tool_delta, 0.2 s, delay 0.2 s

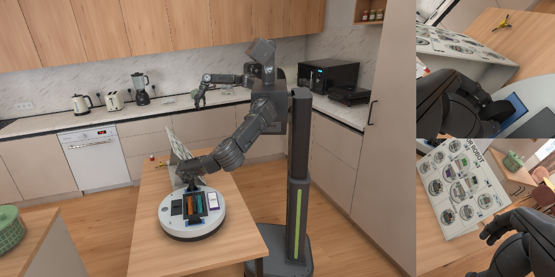R -103 492 1672, 0 100 0, -70 0 -72, 45, tips 13 10 104, 20 68 105, 6 68 105, -8 34 56, -18 33 50. L -163 734 1034, 2 100 1, 10 1 -99, 12, tips 12 -27 104, 19 -51 105, 3 -51 105, -8 -36 47, -18 -35 43. Base. Camera 1661, -4 41 91, 99 11 0

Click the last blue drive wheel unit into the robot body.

R500500500500500500501t500499500i500500500m500500500r500500500l500500499 L500500515500500500488t504470486i498516494m501514493r500500500l500500500 B500500500
